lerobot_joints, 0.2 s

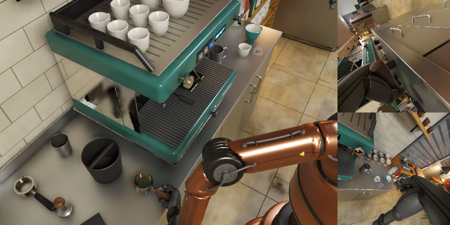R joints -62 24 -31 91 -31 50 46, 475 36 559, 0 0 -100, 100 0 0, 81, tips 13 -10 103, 18 89 104, 3 90 105, -11 90 102. L joints 80 75 -25 73 -76 -88 -56, 172 641 38, 64 62 -45, -70 72 0, 9, tips 15 -28 104, 18 -44 104, 3 -54 105, -11 -48 101. Torso joints 371. Camera -257 685 1020, 63 -12 -77, -21 -98 -2
{"right_j1.pos": -62.4, "right_j2.pos": 24.3, "right_j3.pos": -30.5, "right_j4.pos": 90.9, "right_j5.pos": -30.9, "right_j6.pos": 50.2, "right_j7.pos": 46.1, "right_grip.pos": 100, "right_thumb_x.pos": 12.5, "right_thumb_y.pos": -10.3, "right_thumb_z.pos": 103.3, "right_index_x.pos": 17.8, "right_index_y.pos": 89.0, "right_index_z.pos": 104.3, "right_middle_x.pos": 3.3, "right_middle_y.pos": 89.6, "right_middle_z.pos": 105.3, "right_ring_x.pos": -10.6, "right_ring_y.pos": 89.9, "right_ring_z.pos": 102.2, "left_j1.pos": 80.4, "left_j2.pos": 75.3, "left_j3.pos": -25.5, "left_j4.pos": 73.0, "left_j5.pos": -75.7, "left_j6.pos": -87.8, "left_j7.pos": -56.3, "left_grip.pos": 11, "left_thumb_x.pos": 15.2, "left_thumb_y.pos": -27.8, "left_thumb_z.pos": 103.6, "left_index_x.pos": 17.9, "left_index_y.pos": -44.5, "left_index_z.pos": 104.1, "left_middle_x.pos": 3.4, "left_middle_y.pos": -54.0, "left_middle_z.pos": 104.8, "left_ring_x.pos": -10.8, "left_ring_y.pos": -47.9, "left_ring_z.pos": 101.5, "t1.pos": 370.7}

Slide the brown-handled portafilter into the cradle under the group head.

{"right_j1.pos": -62.5, "right_j2.pos": 24.2, "right_j3.pos": -30.6, "right_j4.pos": 91.0, "right_j5.pos": -31.0, "right_j6.pos": 50.1, "right_j7.pos": 46.1, "right_grip.pos": 100, "right_thumb_x.pos": 12.5, "right_thumb_y.pos": -10.3, "right_thumb_z.pos": 103.3, "right_index_x.pos": 17.8, "right_index_y.pos": 89.0, "right_index_z.pos": 104.3, "right_middle_x.pos": 3.3, "right_middle_y.pos": 89.6, "right_middle_z.pos": 105.3, "right_ring_x.pos": -10.6, "right_ring_y.pos": 89.9, "right_ring_z.pos": 102.2, "left_j1.pos": 78.8, "left_j2.pos": 67.3, "left_j3.pos": -27.5, "left_j4.pos": 83.5, "left_j5.pos": -79.0, "left_j6.pos": -91.2, "left_j7.pos": -59.0, "left_grip.pos": 0, "left_thumb_x.pos": 11.2, "left_thumb_y.pos": -47.3, "left_thumb_z.pos": 96.1, "left_index_x.pos": 16.9, "left_index_y.pos": -37.5, "left_index_z.pos": 101.1, "left_middle_x.pos": 3.7, "left_middle_y.pos": -46.8, "left_middle_z.pos": 101.9, "left_ring_x.pos": -9.7, "left_ring_y.pos": -44.3, "left_ring_z.pos": 100.6, "t1.pos": 370.9}
